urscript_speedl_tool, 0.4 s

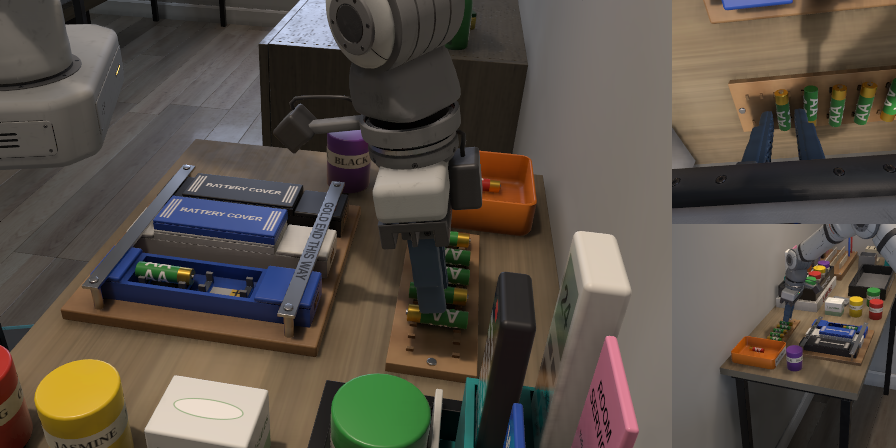R 85 329 430, 20 98 -4, 19 0 98, 21. Camera 376, 1 53 85, 100 -2 0

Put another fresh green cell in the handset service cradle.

speedl(in_tool([0.001, 0.000, 0.048, 0.00, 0.00, 0.00]), a=5)
rq_move(206)
